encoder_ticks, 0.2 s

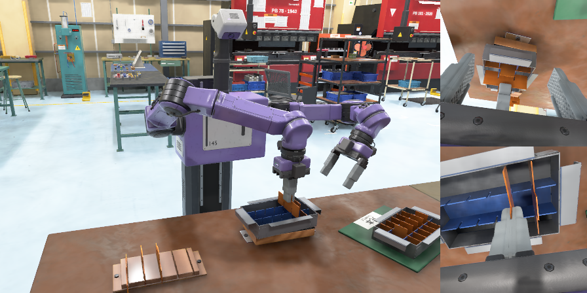R joints 120 3 63 78 -28 -90 89, 500 44 110, 0 0 -100, -1 100 0, 1. L joints 98 66 92 103 -32 -92 -26, 497 210 146, 2 -54 -84, 100 2 1, 94. Torso joints 636. Base. Camera 1256 -463 560, -88 34 -32, 35 94 2
3414,2086,2770,2936,1730,1023,3056,1,3159,2803,3096,3222,1686,999,1757,94,636,0,0,2048

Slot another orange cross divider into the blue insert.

3395,2088,2770,2943,1704,1040,3059,0,3159,2803,3096,3223,1686,999,1757,94,636,0,0,2048
